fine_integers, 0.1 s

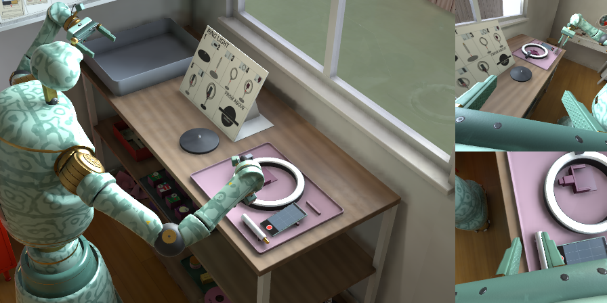R 532 -377 925, 12 45 -89, 99 6 16, 34. L 404 394 1130, 45 -81 -38, -88 -46 -6, 110. Base. Camera -226 -1600 2328, 39 66 -64, 86 -51 0
53222,-37713,92525,-19227,-21142,-6218,3400,40395,39395,112955,18954,-12029,13228,11000,0,0,0

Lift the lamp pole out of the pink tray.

55151,-39968,90220,-19898,-21502,-5038,3400,40406,39431,112947,18945,-12030,13230,11000,-7,12,1
